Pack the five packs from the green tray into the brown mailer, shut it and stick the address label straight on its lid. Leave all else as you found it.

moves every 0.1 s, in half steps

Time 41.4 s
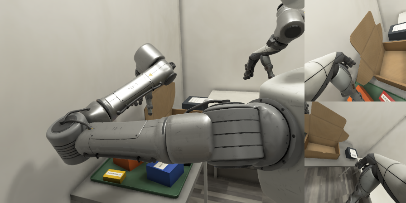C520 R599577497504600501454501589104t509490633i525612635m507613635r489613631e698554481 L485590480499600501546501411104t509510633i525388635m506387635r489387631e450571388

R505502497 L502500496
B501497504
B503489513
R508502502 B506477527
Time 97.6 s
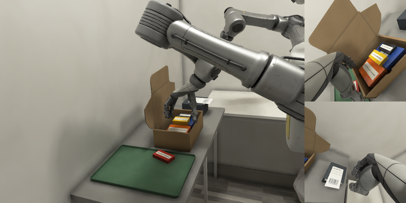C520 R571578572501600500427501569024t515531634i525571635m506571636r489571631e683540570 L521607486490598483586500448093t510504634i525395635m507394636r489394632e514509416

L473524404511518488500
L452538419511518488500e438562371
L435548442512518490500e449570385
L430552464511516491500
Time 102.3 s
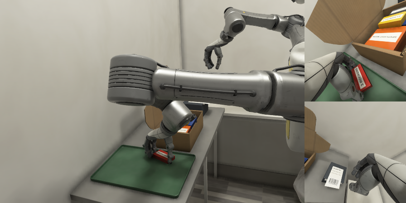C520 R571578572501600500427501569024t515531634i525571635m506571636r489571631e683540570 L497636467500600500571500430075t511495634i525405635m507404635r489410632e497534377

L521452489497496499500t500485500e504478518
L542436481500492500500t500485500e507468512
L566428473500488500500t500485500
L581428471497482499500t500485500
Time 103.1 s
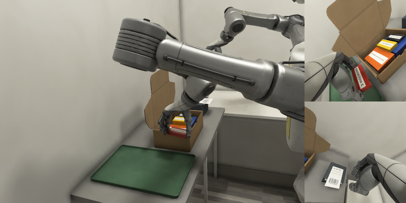C520 R571578572501600500427501569024t515531634i525571635m506571636r489571631e683540571 L515613472499600500585501447075t511495634i525405635m507404635r489410632e503517390

L514500612499482498500t499485500
L508500606500484500500t499485500
L507500590502486499500t499485500
L505500565502490499500t499485500
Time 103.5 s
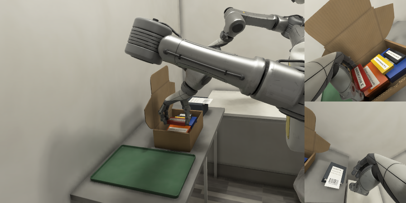C520 R571578572501600500427501569024t515531634i525571635m506571636r489571631e682540571 L516612494500600500591500458075t511495634i525405635m507404635r489410632e507519412

L506502539502494499500t499485500
Lt499485500
Lt499485500
L508500497t499485500
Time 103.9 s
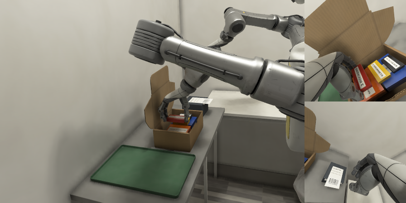C520 R571578572501600500427501569024t515531634i525571635m506571636r489571631e682540571 L515612499500600500592500461075t511495634i525405635m507404635r489410632e509520416

Lt499485500
Lt499485500
Lt499485500
L507500500t499485500
Lt499485500
Lt499485500m500505500
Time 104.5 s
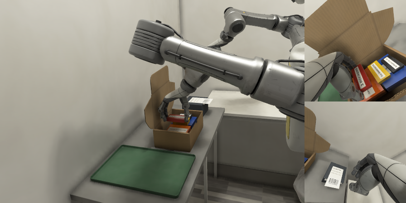C520 R571578572501600500427501569024t515531634i525571635m506571636r489571631e683540570 L515612500500600500592500460075t511495634i525405635m507404635r489410632e509520417

Lt499485500
Lt499485500
L509504499t499485500
L509516499500498500500t499485499
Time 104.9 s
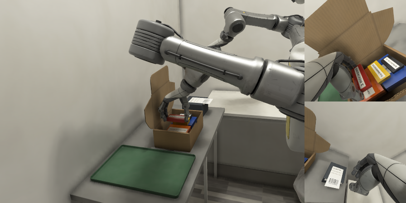C520 R571578572501600500427501569024t515531634i525571635m506571636r489571631e683540570 L515612500500600500592500460075t511495634i525405635m507404636r489410632e509520417

L507530500t499485499
L507538500t499485500
L506540499t499485500
L508534497t499485500
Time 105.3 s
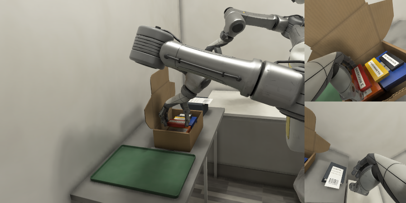C520 R571578572501600500427501569024t515531634i525571635m506571636r489571631e683540571 L516619500500600500592500461075t511495634i525405635m507404636r489410632e508524419

L508526497t498485500
L508516497t498485500
Lt498485500
Lt498485500
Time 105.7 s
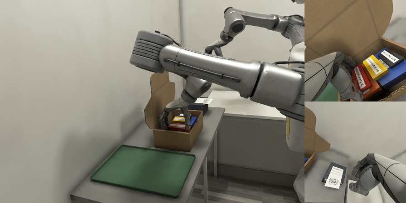C520 R571578572501600500427501569024t515531634i525571635m506571636r489571631e683540570 L516623500500600501592500461075t511495634i525405635m507404636r489410632e508527420

Lt498485500
Lt499489500i500507500m500504500
Lt500496500i500502500m500501500
Lt500501500i500499500m500499500
Lr500499500
Li500499500m500499500r500498500
Lt500501500i500499500m500499500
Lt500502500i500497500m500497500r500496500
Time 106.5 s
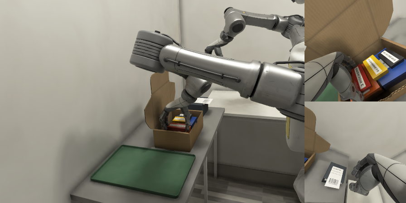C520 R571578572501600500427501569024t515531634i525571635m506571636r489571631e683540570 L516623500500600501592500461079t511498634i525403635m507402636r489409632e508527420

Lt499506500i500493500m500494500r500492500
Lt499504500i500494500r500489500
Lt500502500r500490500
L506500499
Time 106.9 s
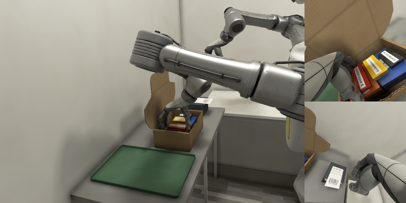C520 R571578572501600500427501569024t515531634i525571635m506571636r489571631e683540570 L516623500500600501592500461090t510502634i525396635m507397636r489398632e508527420

L506490499
L508478497
L508466497
L508458497
